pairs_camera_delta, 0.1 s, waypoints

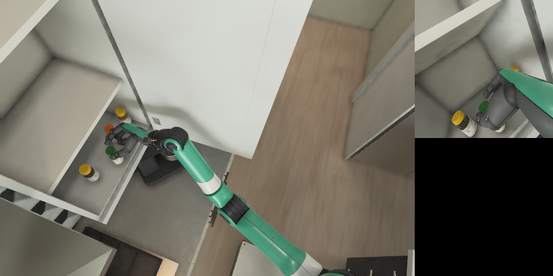R -359 39 987, -79 58 22, -48 -79 38, 25, tips 22 27 153, 22 89 155, 9 56 86. Camera 2420, -1 -43 -90

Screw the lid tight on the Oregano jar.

position x=+2 y=-4 z=-6 rotation rx=-0.6 ry=-0.5 rz=+0.3 grip=-1 thumb thumb_x=+0 thumb_y=+0 thumb_z=+0 index index_x=+0 index_y=-1 index_z=+0 middle middle_x=+0 middle_y=-1 middle_z=+6
